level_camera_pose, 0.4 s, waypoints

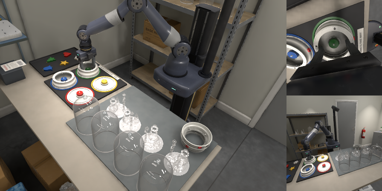R -290 709 1065, 0 100 1, 69 0 72, 73. Base. Camera 763, 5 65 76, 100 -8 0
R428677516500600501569500572073 B500500500

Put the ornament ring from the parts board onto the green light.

R428678516500600501570500572080
